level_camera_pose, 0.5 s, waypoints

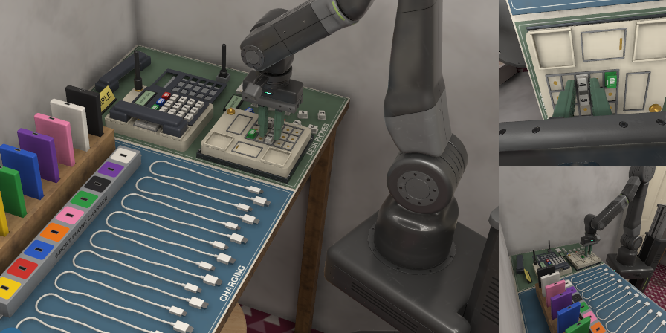R 74 958 1308, 0 100 -1, -92 1 38, 19. Base. Camera 1013, 2 63 78, 100 -3 0
R518739577500600499408501538019 B500500500

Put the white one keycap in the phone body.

R518730592500600499443500582026
